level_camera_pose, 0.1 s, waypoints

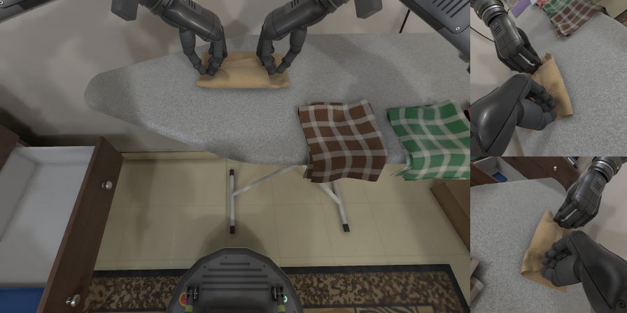R 90 307 387, 0 100 0, -100 0 9, 3, tips 15 38 124, 21 56 125, 4 56 125, -12 57 121, -27 59 109. L -61 308 384, 0 100 0, -100 0 -10, 3, tips 15 -38 124, 21 -56 125, 4 -56 125, -13 -57 122, -27 -59 109. Base. Head 0 49. Camera 1207, 0 88 48, 100 0 0
R522577347500600500400500509003t500500500i500500500m500500500r500500500l500500500 L485577346500600500400500490003t500500500i500500500m500500500r500500500l500500500 B500500500 E500500

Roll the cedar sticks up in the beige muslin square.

R522577347501600500400501509002t500501499i500498500l500501500 L485577346500600500401500490004t500499499m500499500r500499500
